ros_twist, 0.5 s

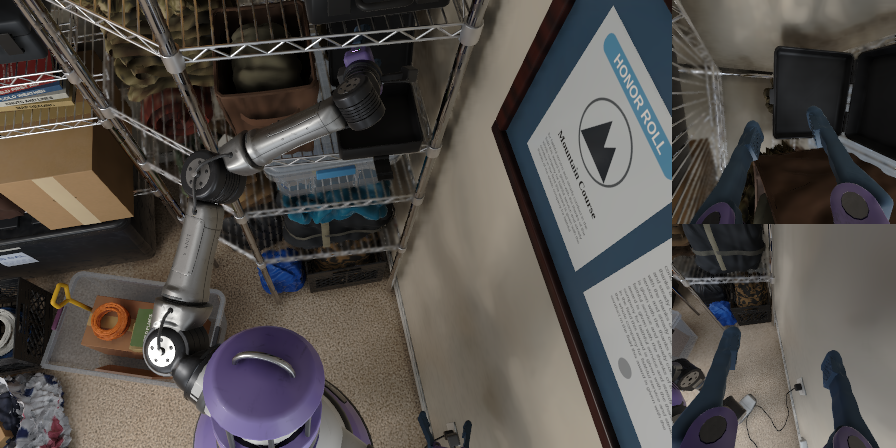R 276 -278 908, 68 40 -61, 41 -90 -14, 100. L 701 267 1473, 81 43 -40, -14 -52 -84, 56. Camera 89 -93 2257, 32 23 -92, 57 -82 -1

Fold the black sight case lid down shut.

right_twist: {linear: {x: 0.000, y: 0.000, z: 0.000}, angular: {x: 0.00, y: 0.00, z: 0.00}}
right_gripper: {position: 0.100}
left_twist: {linear: {x: 0.138, y: 0.050, z: -0.033}, angular: {x: 0.11, y: -0.10, z: 0.15}}
left_gripper: {position: 0.056}
